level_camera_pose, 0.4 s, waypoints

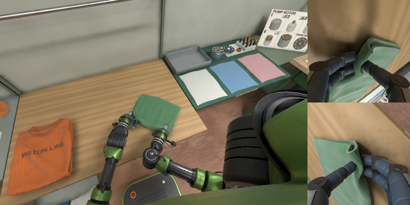R 64 771 308, 24 79 56, -32 61 -72, 5, tips 0 -12 144, 12 10 145, -12 10 145. L -122 771 392, 25 78 56, -11 -56 82, 5, tips 0 11 144, 12 -11 146, -12 -12 146. Base. Head -20 56. Camera 1602, 0 83 56, 100 0 0
R516693327524579556468561428005t500500500i500500500m500500500 L470693348525578556489444582005t500500500i500500500m500500500 B500500500 E500500

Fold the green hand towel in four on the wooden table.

R515692326524579556468561428028t500487502i500513501m500513501 L469692347525579556489444582027t500514502i500488501m500489501
